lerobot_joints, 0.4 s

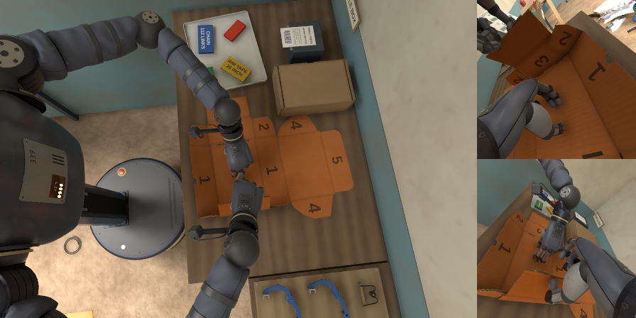R joints 83 44 -91 99 106 -45 -32, 522 -71 141, 3 12 -99, 22 97 12, 28, tips 16 18 107, 16 77 107, 6 44 74, -10 40 66, -22 39 59. L joints 63 33 -81 90 85 -51 -31, 517 40 17, 2 1 -100, -17 99 1, 33, tips 8 -19 124, 23 -65 124, 6 -69 125, -10 -41 62, -22 -40 56. Torso joints 697. Base. Camera 505 -149 902, 3 23 -97, 99 -12 0
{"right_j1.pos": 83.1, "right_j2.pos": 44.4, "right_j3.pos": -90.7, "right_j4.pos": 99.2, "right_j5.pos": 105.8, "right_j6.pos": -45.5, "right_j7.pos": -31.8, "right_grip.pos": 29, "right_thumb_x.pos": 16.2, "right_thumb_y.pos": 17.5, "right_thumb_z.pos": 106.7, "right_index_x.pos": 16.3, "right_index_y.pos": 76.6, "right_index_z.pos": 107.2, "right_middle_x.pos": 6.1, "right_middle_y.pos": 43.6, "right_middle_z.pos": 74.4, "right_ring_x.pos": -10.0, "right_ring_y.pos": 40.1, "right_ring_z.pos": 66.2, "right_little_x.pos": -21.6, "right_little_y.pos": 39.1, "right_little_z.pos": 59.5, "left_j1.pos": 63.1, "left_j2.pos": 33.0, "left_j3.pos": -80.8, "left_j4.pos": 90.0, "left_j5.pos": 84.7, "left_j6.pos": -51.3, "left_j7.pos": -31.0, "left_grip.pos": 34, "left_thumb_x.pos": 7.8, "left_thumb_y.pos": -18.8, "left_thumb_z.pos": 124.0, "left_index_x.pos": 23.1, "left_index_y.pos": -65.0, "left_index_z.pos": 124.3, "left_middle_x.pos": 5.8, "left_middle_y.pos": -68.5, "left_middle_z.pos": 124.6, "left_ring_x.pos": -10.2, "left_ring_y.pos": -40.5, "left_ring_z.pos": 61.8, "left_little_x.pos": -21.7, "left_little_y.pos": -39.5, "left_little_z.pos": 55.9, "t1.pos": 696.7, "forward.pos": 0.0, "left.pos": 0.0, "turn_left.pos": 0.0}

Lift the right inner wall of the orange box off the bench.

{"right_j1.pos": 86.3, "right_j2.pos": 44.8, "right_j3.pos": -89.8, "right_j4.pos": 98.6, "right_j5.pos": 108.7, "right_j6.pos": -48.8, "right_j7.pos": -31.9, "right_grip.pos": 28, "right_thumb_x.pos": 16.1, "right_thumb_y.pos": 17.4, "right_thumb_z.pos": 106.0, "right_index_x.pos": 16.3, "right_index_y.pos": 76.7, "right_index_z.pos": 107.3, "right_middle_x.pos": 6.1, "right_middle_y.pos": 43.8, "right_middle_z.pos": 75.0, "right_ring_x.pos": -10.0, "right_ring_y.pos": 40.4, "right_ring_z.pos": 66.8, "right_little_x.pos": -21.4, "right_little_y.pos": 39.2, "right_little_z.pos": 59.5, "left_j1.pos": 61.1, "left_j2.pos": 32.6, "left_j3.pos": -81.0, "left_j4.pos": 87.9, "left_j5.pos": 85.7, "left_j6.pos": -49.8, "left_j7.pos": -33.6, "left_grip.pos": 19, "left_thumb_x.pos": 14.8, "left_thumb_y.pos": -27.7, "left_thumb_z.pos": 124.1, "left_index_x.pos": 23.2, "left_index_y.pos": -68.9, "left_index_z.pos": 125.3, "left_middle_x.pos": 5.8, "left_middle_y.pos": -67.5, "left_middle_z.pos": 124.5, "left_ring_x.pos": -10.4, "left_ring_y.pos": -41.5, "left_ring_z.pos": 61.0, "left_little_x.pos": -20.8, "left_little_y.pos": -39.5, "left_little_z.pos": 55.1, "t1.pos": 696.5, "forward.pos": 0.0, "left.pos": 0.0, "turn_left.pos": 0.0}
